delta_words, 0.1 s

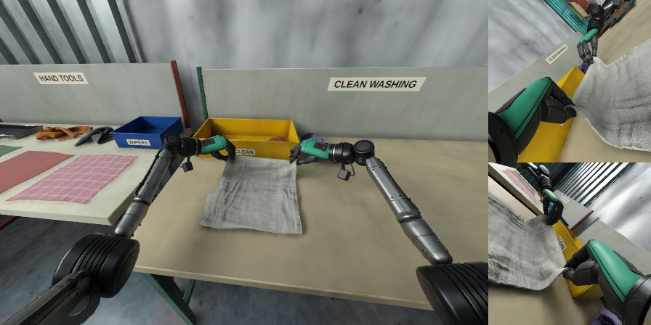R 184 361 515, -39 81 43, -74 -55 38, 0, tips 14 39 125, 19 51 126, 4 50 127, -13 47 122, -28 49 109. L -57 356 538, 47 81 35, -80 56 -23, 0, tips 12 -35 126, 17 -50 125, 4 -50 126, -13 -47 121, -28 -49 109. Base. Head 6 24. Camera 1253, -1 58 82, 100 2 0

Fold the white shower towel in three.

R left 1 up 23 near 16 tipaway 2 ccw 2 tipright 1t504524490i500486494m501493496r500501500l500500500 L left 3 up 23 near 16 tipaway 2 cw 2t505473490i502513495m501506497r500500500l500500500 B500500500
